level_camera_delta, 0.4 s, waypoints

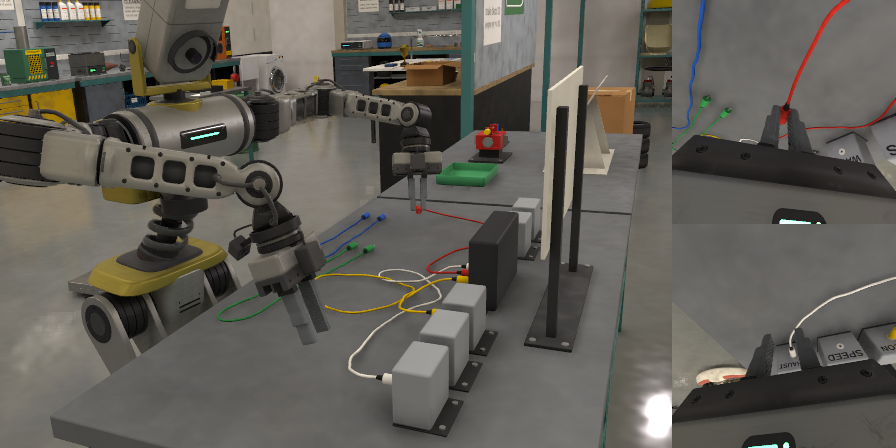R -47 395 838, 31 94 -15, 42 0 91, 30. L 171 416 1521, -1 94 -34, 100 0 -4, 12. Base. Camera 491, -1 29 96, 100 4 0

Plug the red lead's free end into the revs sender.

L562497496500451500488 B500500500
